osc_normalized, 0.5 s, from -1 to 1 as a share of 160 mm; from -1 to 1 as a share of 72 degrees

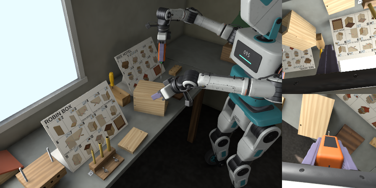R 514 -263 334, -1 0 -100, -41 -91 0, 42. L 658 68 313, 37 -60 -71, 85 53 0, 0. Base. Camera 923 884 985, -19 -77 -61, -97 24 -1

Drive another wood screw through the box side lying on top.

[0.246, 0.665, 0.088, -0.005, 0.004, 0.029, 0.50, 0.000, 0.000, 0.000, 0.000, 0.000, 0.000, 1.00, 0.000, 0.000, 0.000]
